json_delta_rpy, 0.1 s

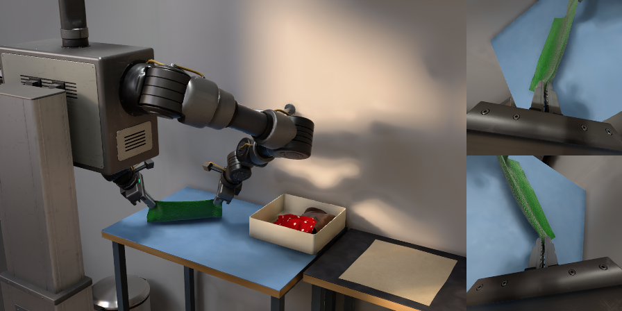R 538 -59 888, 26 59 -77, 78 34 53, 4. L 404 116 887, 63 -11 -77, -62 -68 -40, 4. Base. Camera -898 -1089 1640, 79 53 -32, 56 -83 -1

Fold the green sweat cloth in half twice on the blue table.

{"right": {"position": {"x": -9.6, "y": -7.2, "z": -10.1}, "rotation": {"roll": 1.0, "pitch": -1.3, "yaw": -0.6}}, "left": {"position": {"x": -9.7, "y": -7.8, "z": -10.2}, "rotation": {"roll": 2.2, "pitch": -1.3, "yaw": 2.2}}}
